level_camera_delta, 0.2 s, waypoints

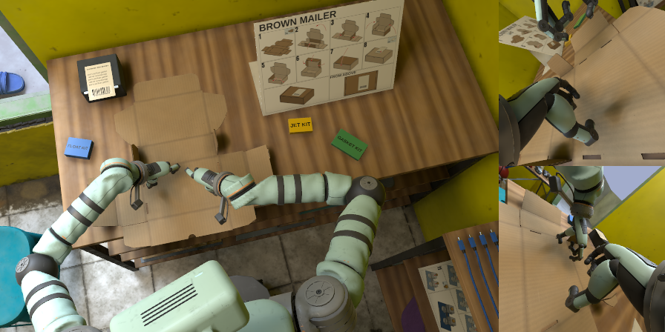R -112 1208 349, -16 98 10, -79 -19 58, 32, tips 13 9 91, 13 70 92, 5 36 62. L -225 1278 383, 2 100 1, -82 2 -57, 31, tips 13 -9 91, 13 -69 92, 5 -37 62. Base. Camera 1296, 1 95 31, 100 -2 0

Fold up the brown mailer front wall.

R490509446502510501500t499500500i500500500m500500500 L503523497498505504501t500500500i500500500m500500500 B500500500
